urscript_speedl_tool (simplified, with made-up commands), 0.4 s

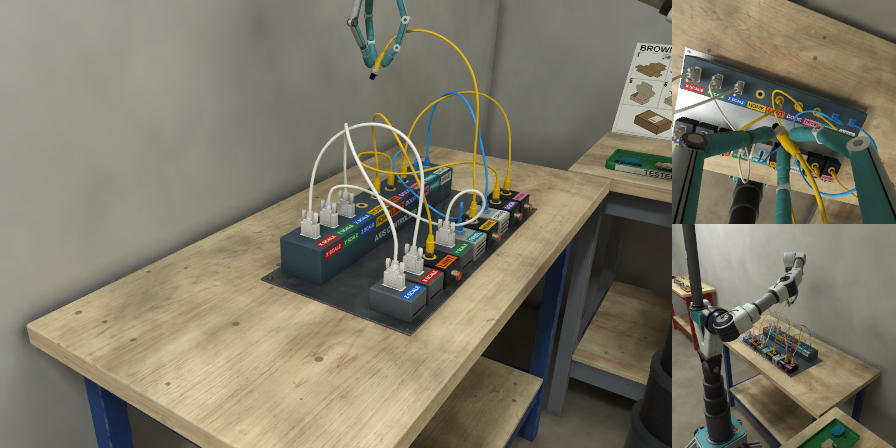R 77 182 1147, 5 100 5, 73 -6 68, 17, tips 0 -19 200, 12 6 201, -11 6 202. Base. Camera 532, 0 41 91, 100 0 0

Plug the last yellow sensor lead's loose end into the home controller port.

speedl(in_tool([-0.021, -0.061, 0.020, -0.31, 0.14, -0.94]), a=5)
rq_move(253)
set_thumb([0.000, 0.000, 0.000])
set_index([0.000, 0.000, 0.000])
set_middle([0.000, 0.000, 0.000])
set_base([0.000, 0.000, 0.000])
